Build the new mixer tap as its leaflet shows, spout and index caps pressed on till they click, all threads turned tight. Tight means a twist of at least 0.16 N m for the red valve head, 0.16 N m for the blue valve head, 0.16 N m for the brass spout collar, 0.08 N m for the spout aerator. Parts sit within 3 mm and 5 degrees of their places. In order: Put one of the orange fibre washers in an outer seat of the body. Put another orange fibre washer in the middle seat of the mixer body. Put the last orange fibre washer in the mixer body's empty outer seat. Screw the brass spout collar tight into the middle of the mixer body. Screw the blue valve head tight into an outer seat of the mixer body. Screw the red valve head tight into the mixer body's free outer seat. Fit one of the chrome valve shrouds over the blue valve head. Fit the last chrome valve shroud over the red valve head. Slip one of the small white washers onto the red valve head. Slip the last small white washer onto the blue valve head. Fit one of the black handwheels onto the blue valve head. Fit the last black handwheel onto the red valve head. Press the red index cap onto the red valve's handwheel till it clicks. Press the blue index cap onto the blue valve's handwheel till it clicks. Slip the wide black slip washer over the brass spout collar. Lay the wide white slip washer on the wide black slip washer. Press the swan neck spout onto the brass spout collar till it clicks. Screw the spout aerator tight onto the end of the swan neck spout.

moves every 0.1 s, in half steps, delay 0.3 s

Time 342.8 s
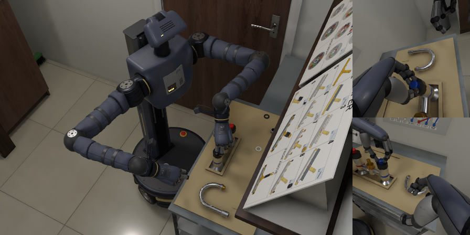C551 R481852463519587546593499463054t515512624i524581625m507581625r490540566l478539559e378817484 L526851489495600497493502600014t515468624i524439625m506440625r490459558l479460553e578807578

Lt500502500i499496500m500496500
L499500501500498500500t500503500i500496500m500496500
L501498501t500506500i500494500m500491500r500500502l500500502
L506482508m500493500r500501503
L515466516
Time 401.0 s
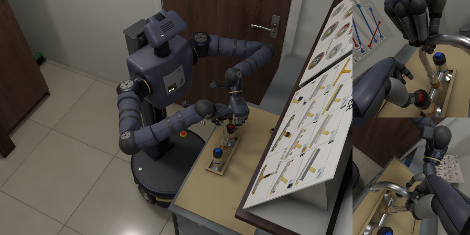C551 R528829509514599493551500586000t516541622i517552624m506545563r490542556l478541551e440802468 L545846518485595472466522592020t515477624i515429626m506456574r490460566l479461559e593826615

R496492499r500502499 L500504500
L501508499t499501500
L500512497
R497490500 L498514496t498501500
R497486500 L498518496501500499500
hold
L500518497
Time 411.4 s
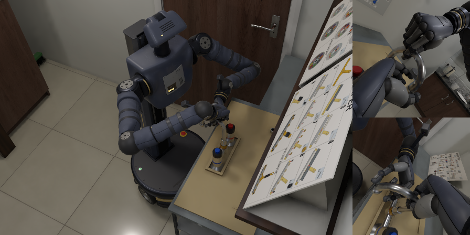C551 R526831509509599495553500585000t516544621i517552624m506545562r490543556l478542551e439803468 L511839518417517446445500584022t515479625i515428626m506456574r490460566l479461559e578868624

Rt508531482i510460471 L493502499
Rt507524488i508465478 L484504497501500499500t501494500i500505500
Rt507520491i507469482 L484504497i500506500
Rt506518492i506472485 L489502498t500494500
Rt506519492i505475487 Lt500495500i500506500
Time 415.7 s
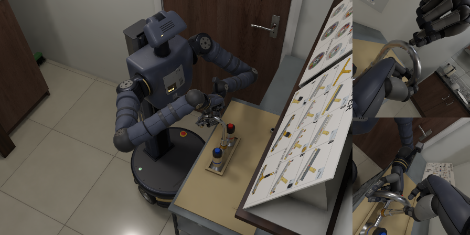C551 R523818513522597489546500589004t515534625i516561625m507544574r490540566l479539560e436798468 L507839517418518446445499583000t517461624i521449625m506455563r490457556l478458551e575871619

R500502500t500505499i501496500 Lt504484494i501513494
R501504499t500504500i501496500 Lt504490497i500507498
R501506499i501496500 Lt503491497i499505498
R500506500t500501500i500496500 Lt503491498i499506498
R500506500t500507498i500493498m500500499r500500499l500500499
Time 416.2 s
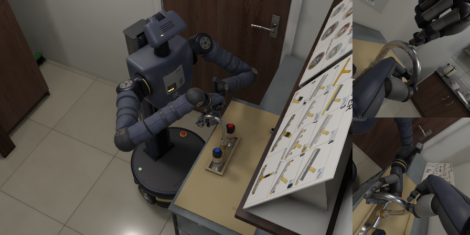C551 R524819513522597489546500589000t515541624i517555626m507544574r490540566l479539560e436798468 L507839517418518446445500583000t517461624i519448625m507455563r490457556l478458551e575871619

R501506499t501508497i501492497m500500497r500500498l500500498
R501506496t501505498i501496498r500500497l500500497
R498504493t501507497i501493497m500500497r500500497
R498504493m500500498l500501498
R497504495
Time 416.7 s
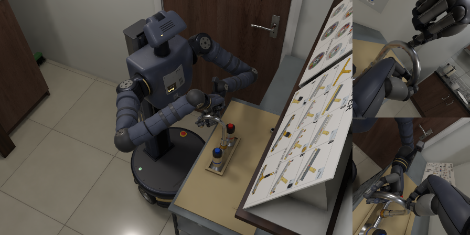C551 R524820513522597489546500589000t515542624i516553626m507544573r490540565l479539558e436799468 L507839517418518446445500583000t517461624i517447625m507455563r490457556l478458551e575871619

R498504496i501493498
hold
Lt502492497
hold
Lt501490497i501509497
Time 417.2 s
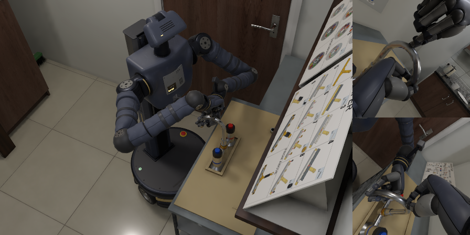C551 R523820512522597489546500589000t515543624i516553626m507544570r490540562l478540556e435800468 L507839517418518446445500583000t517461624i517447625m507455563r490457556l478458551e575871619

R501506499 Lt501489496i501510496
R503510497 L501500499
R503514497
R504516496e497500500 L503500497
R505520494 L503500497
R505524494
R505526494500500503500
R507528493t501507498
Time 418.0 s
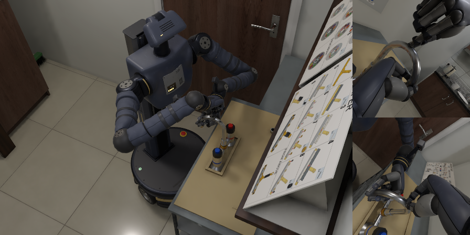C551 R523821512523597489546499589000t515542624i516553626m507544570r490540562l478540556e435799468 L507839517418518446445500583000t516461624i517448625m507455563r490457556l478458551e575871619

R508530491 L504500496
R508532491
hold
R508532491
hold
hold
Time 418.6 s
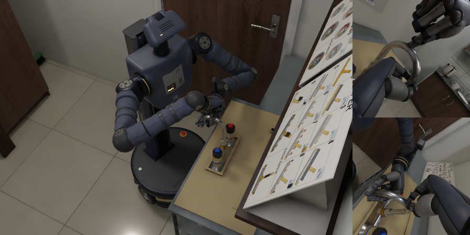C551 R523821512523597489546499589000t515542624i516553626m507544570r490540562l478540556e435800468 L507839517418518446445500583000t516460624i517448625m507455563r490457556l478458551e575871619

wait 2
L507500495
L508502494
L508502494
L508502494t502488496i502510497
Lt502485495i502512496
Lt502483493i503515494
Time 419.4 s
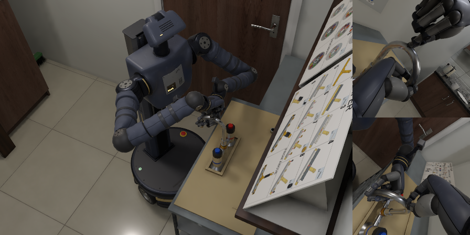C551 R523821512523597489546499589000t514542624i516553626m507544570r490540562l478540556e435800468 L507839516418518446445500583000t516461624i517448625m507455563r490457556l478458551e575871619

R507530493 Lt502480492i503518492
R504518496t501503499i500498499m500500501l501500501 L505500497
R499504499t501494500i500506500m500500503r500500502l500500502
R499498499t501487500i499512500m500500504 Lt502481493i501516493
R497496500t501485501i499513500l500500502 L506500500t501482493i501515493
R497494503t501487501i499511500r500500502 Li501514494
Rt500495500i499504500
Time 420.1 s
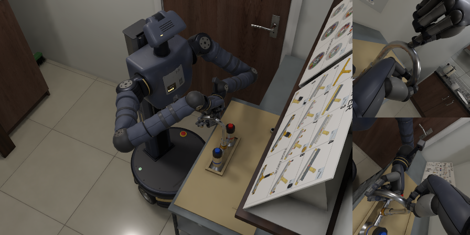C551 R523821511522597489546500589000t515538624i516557625m507544573r490540564l478540558e435799468 L507839516418517446445500583000t517461624i518449625m507455563r490457556l478458551e575871619

R501500501t500499500l500499501 Lt500483494
R503504500
R504510498
R504514498t500505500i500496500
R504514498t500506500i501495500
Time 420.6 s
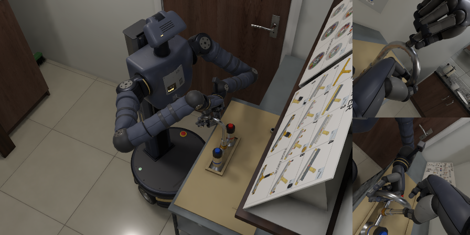C551 R523820512522597489546500589014t515527624i515567625m507544574r490540566l478539559e435799468 L507839516418518446445500583000t516461624i517449625m507455563r490457556l478458551e576871619

R503512500t500506500i501495500 Lt502487495i502511496
R503508500t500505500i501494500 Lt501495499i501504499
Rt500500499i500495500 Lt500501500i500499500
Rt500504499i500497499 Lt500502500i500499500
Rt501510497i501491497m500500498r500500498l501500498 Lt500503499i500498499
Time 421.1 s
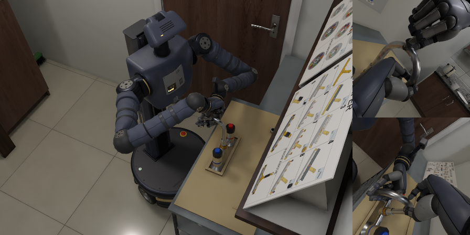C551 R523823511522597489546500589006t515532625i516562626m507544574r490540566l478539559e435801468 L507839516418518446445500584000t516461624i517448625m507455563r490457556l478458551e576871619

Rt501517494i502486494m500500497r500500497 L503502500t500503499i499497499
Rt502518494i503485494l501501497 Lt499511500i498486500m500499503r500501502l500501501
Rt502518494i503484494m500500497r500500497 Lt498517500i498483501m500501507r500502506l501502505
Rt501518494m500500497r500500497l501500498 Lt499512501m500501504r500502504l500502504
Rm500500497l500500498 Lt500505500m500502506r501503504l501502506
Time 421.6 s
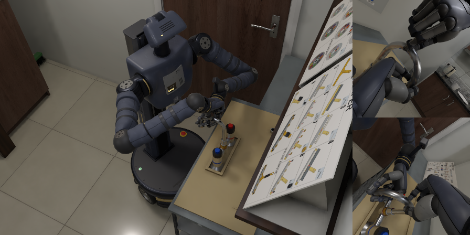C551 R523823511522597489546500589004t515533624i516560625m507544572r490540564l479539558e435801468 L508839516418518446445500583001t516466624i516445624m507455563r490457556l478458551e576871619

Rm500500497r500500497l500500498 Lt500499500m500500504r500501505
Li500499500m500499503l501500504
Rm500500497r500500497l500501498 Lm500500502l501500502
L500500503m500500502r500500502
Rm500500497r499501498l500501498 Lr500500501l500500501
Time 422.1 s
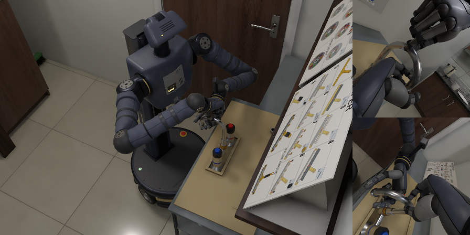C551 R523823511522597489546500589004t515533624i516560625m507544568r491540560l479540554e435801468 L508839516418518446445500583021t515478624i515429626m507456571r490460563l479461558e576871619

L502500504m499500502
hold
R500500500m500501498r500501499l500501499 L502500504
R500498500 L502498504
R500496500 L502498504
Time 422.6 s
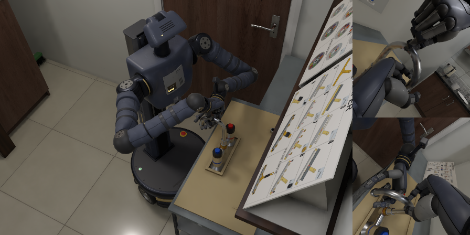C551 R523823511522597489546500589004t515533624i516560625m507544564r490541557l478541552e435801468 L508839517418518446445500583021t515478624i515428626m506456574r490460566l478461560e576870620

R501494501r500502499 L502498504
hold
hold
hold
hold
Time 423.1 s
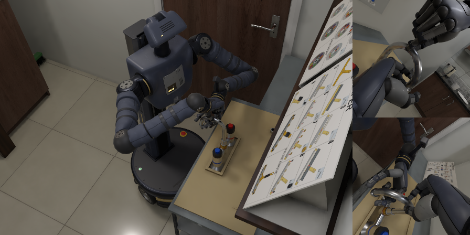C551 R524823511521597489546500589004t515533624i516560625m507545563r490543556l478542551e435801468 L508839518418518446445500583020t515478624i515428626m506456574r490460566l478461560e576870621

hold
L497500503e503494503
L496500504
L496500504
hold
R500498500
hold
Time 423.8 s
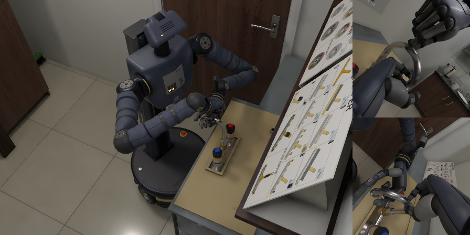C551 R524823511522597489546500589004t515534624i516559625m507545563r490543556l478542551e435800468 L508839518418518446445500583020t515478624i515428626m506456574r490460566l478461560e576869621

L507498507
R500502500 L527494518
R500504500t501511497i501490497 L546490530
R501504501t500502499i500497499 L553488534
Rt500499500i500501500 L546490530
R500504500t500498500i500502500 L525494517
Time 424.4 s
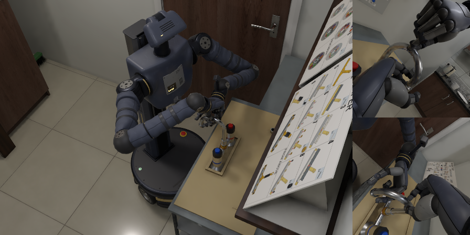C551 R523823511522597489546500589003t515534624i516559625m507545563r490543556l478542551e435801468 L511838521418518446445500583020t515478624i515428626m506456574r490460566l478461560e580865628

Rt500497500i500504500
Rt500495500i500506500m500500501r500499501l500500501
R500496500t500490500i499510500m500499505r500498504l501498503
R500476500t500492500i499507500m500499506l500499503
R500464500t500495500i499505500m499500506r500498506l501498505
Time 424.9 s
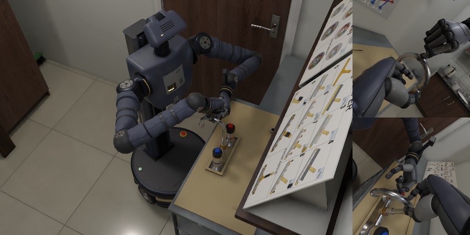C551 R524823511522597489546500589010t515530624i516564625m507545563r490543556l478542551e435801468 L519836526418518446445500583020t515478624i515428626m506456574r490460566l478461560e583859637

R500476503t500499500m499500506r500500504l500499503
Rm500500505r500500504
R500500500m500499504r500500503l500500502
Rm500500502
R497496497501502501500r500500502e493492502 L507500501501500499500t500501500i500499500
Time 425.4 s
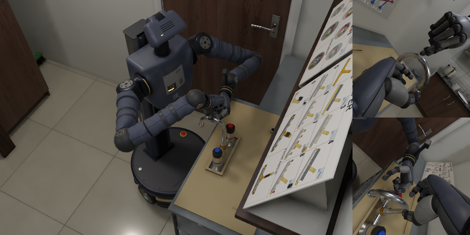C551 R524818511522597489546500589021t515522624i515572625m506544572r490541563l478539557e436799468 L519836526418518446445500583020t515478624i515428626m506456574r490460566l478461560e583859636

R488480487507514504500m500500501l500500502 L526502504504502493500
R477476469516530506500r500500501 L550508507506504487500
R460504446528554511500 L576520508510506480500
R444538427538572515500l501500500 L593532510513506477500
R435562416544580517500e379542508 L601540509514504475500
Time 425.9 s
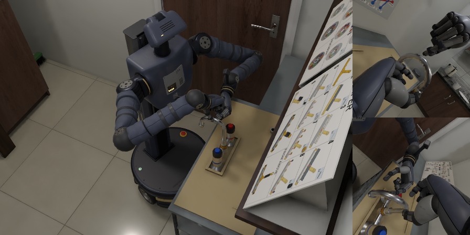C551 R521815508518598492556496583020t515522624i515572625m506543574r490541566l478539559e431798468 L525838527418523447446500584022t515479624i515428626m506456574r490460566l478461560e586852641

R434574415546580517500 L603544511515506474500
R435580416546578517500 L603546513514506472500
R438586422545576518500 L603548513514506472500
R443586426542570516500 L601550512515508474500
R449580437536558513500 L601550512515508474500
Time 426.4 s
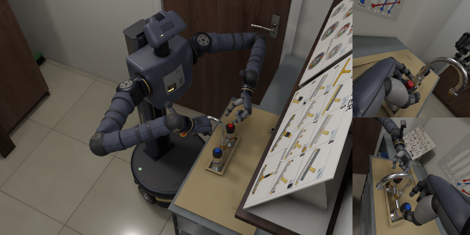C551 R506829490508598521595486528020t515522624i515572625m506543574r490541566l479540559e401810471 L549848529423546455450501587022t515479624i515428626m506456574r490460566l478461560e588836652

R462568453526542510500 L601552512514506472500
R477550472516528506500 L600552511514506472500
R489526488507514504500 L594550511515506474500
L587544510513504477500e506498481
L571536507510504480500
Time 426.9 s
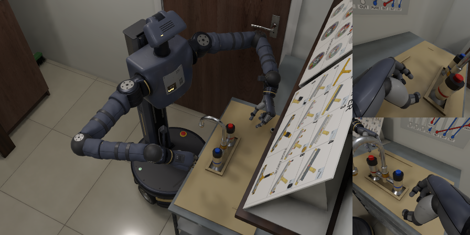C551 R493850474515587546596498472020t515522624i515572625m506543574r490541566l479540559e385817479 L577863533435569467456501590022t515479624i515428626m506456574r490460566l478461560e588837650

L551526505508502485500
L524514503504502493500
hold
R500500500
hold
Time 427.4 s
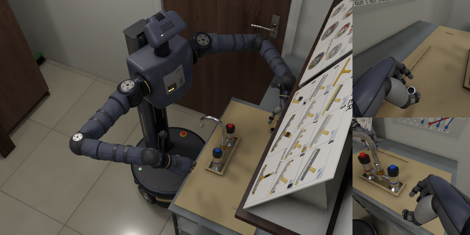C551 R492852473516587547595500469020t515522624i515572625m506543574r490541566l479540559e385817479 L597873536447582477459499591022t515479624i515428626m506456574r490460566l478461560e589837645

L500504500
L499520501500498500500
L497534503
L499536501
L500528500499500499500
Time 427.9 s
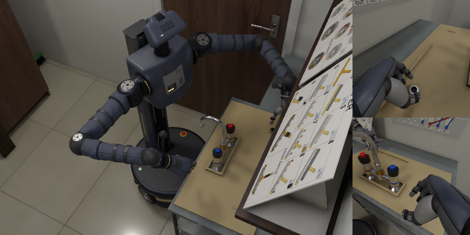C551 R492852473516587547595500469020t515522624i515572625m506543574r490541566l479540559e385817479 L597875536448582477459500591022t515479624i515428626m506456574r490460566l478461560e589838646

L500516500
hold
hold
Lt500496501i500506500
hold
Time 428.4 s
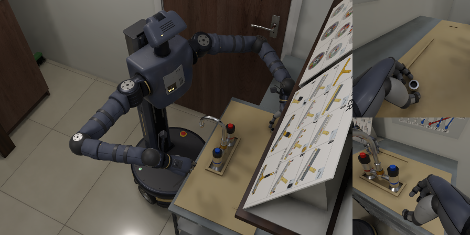C551 R492852473516587547595500469020t515522624i515572625m506543574r490541566l479540559e385817479 L597881536448582476459500591022t515479624i515428626m506456574r490460566l478461560e588840646

Lt500495500i500506500
Lt500493500i500506500
Lt500493500i500506500
Lt499495500i500506500
Lt499497499i500503499
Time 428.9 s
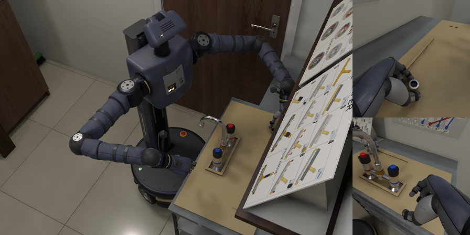C551 R492852473516587547595500469020t515522624i515572625m506543574r490541566l479540559e385817479 L597881536448582476459500591014t516474625i515434626m506456574r490460566l478461560e588840646

Lt500491497i501509497m500500499r500500499l501500499
Lt501488496i502512496m500500497r500500497l501500497
Lt500490498i501508498
Lt500491498m500500497r500500497
Lm500500497r500500497l501500497
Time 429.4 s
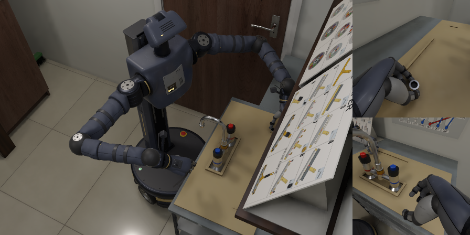C551 R492852473516587547595500469020t515522624i515572625m506543574r490541566l479539559e385817479 L597881536448582476459500591010t516472625i515437625m506456573r490460565l479461559e588840646

Lm500500497
Lm500500497r500500497
Lm500500497r500499497l500500498
L500492500500498500500
L502472504500494500500m500500497l500499498
L505448507500490500500
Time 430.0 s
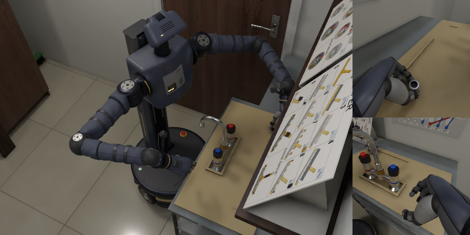C551 R492852473516587547595500469020t515522624i515572625m506543574r490541566l479540559e385817479 L597881536448582476459500591010t516472625i515437626m506456568r490460560l479461554e588840646

L506424511500480500500i501509497m500500497r500499499
L508410515500472500500
L510406516500468500500r500499499l500499499
L510414516500470500500t501489497i502511497r499499499e499456523
L508428512500476500500t501488497i502512497e498466517
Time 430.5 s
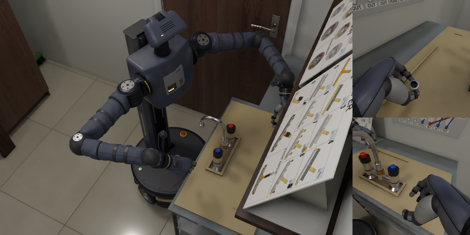C551 R492852473516587547595500469020t515522624i515572625m506543574r490541566l479540559e385817479 L598865538452582469446501584010t515472625i515437625m506456564r490459558l479460552e588834651

L505450510500482500500t501487496i502513496m500499499r500499499l500499499
L503476505t501492498i501509498r500499499
L501494501
Lm500500501
hold
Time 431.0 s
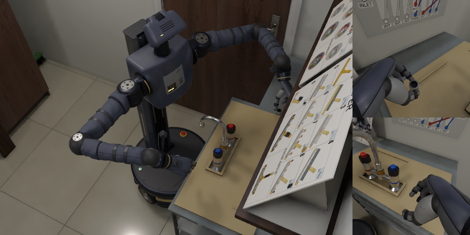C551 R492852473516587547595500469020t515522624i515572625m506543574r490541566l479540559e385817479 L601849541460582460430501572010t515471624i515437626m506455563r490458556l478458551e588827656

L500500500
hold
L500500500500498500500 B496500497
B487500491
L497498503500500500500 B474500483
B463501476
